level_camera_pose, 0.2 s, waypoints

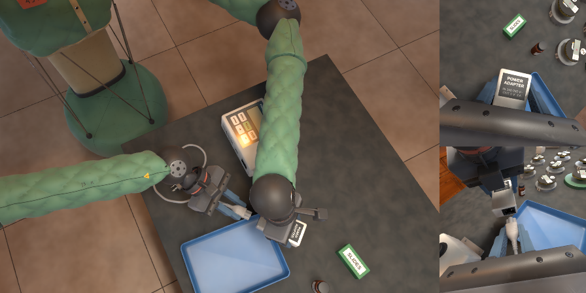R 49 855 140, 72 57 -39, -44 -6 -90, 24. L 178 856 89, 35 91 -22, -43 -6 -90, 58. Camera 992, 0 94 34, 100 0 0
R512714285572557461456494410024 L544714272535591478457494410058

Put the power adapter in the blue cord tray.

R515714284571559462457494410000 L544714272534591478457494410048
